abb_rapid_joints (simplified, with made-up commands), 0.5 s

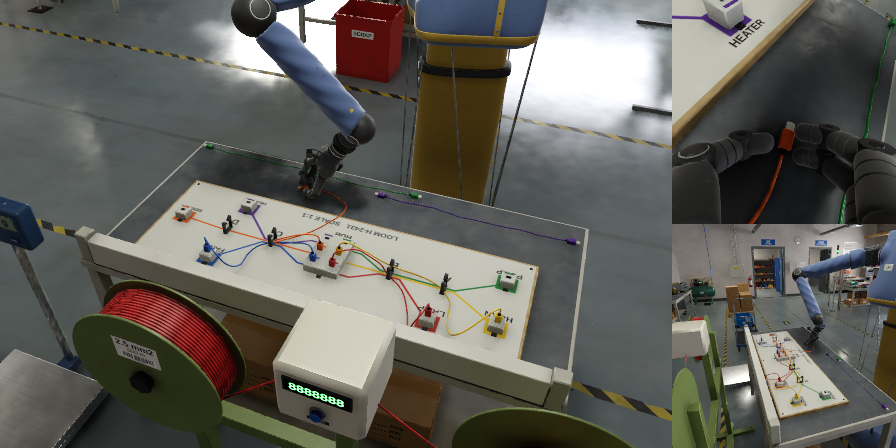R joints 75 45 -137 113 -78 -41 -23, 429 -514 11, -1 -57 -82, -96 -21 16, 22, tips 0 -23 159, 15 21 160, -15 22 160. Torso joints 931. Base. Camera 1975 -197 1184, -76 -10 -64, -13 99 0
MoveAbsJ [75.4,45.1,-136.8,113.0,-78.5,-41.1,-23.1], v10, fine, tool0;
g_MoveTo 21.9;
Set_thumb [0.0,-23.0,158.8];
Set_index [15.2,21.3,160.2];
Set_middle [-15.2,21.6,159.9];
Set_torso [930.5];
Set_base [0.0,0.0,0.0];

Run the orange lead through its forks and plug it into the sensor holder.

MoveAbsJ [75.4,45.0,-136.8,113.1,-78.7,-41.2,-22.5], v10, fine, tool0;
g_MoveTo 10.2;
Set_thumb [0.0,-17.0,158.8];
Set_index [15.2,14.5,160.2];
Set_middle [-15.2,15.1,160.0];
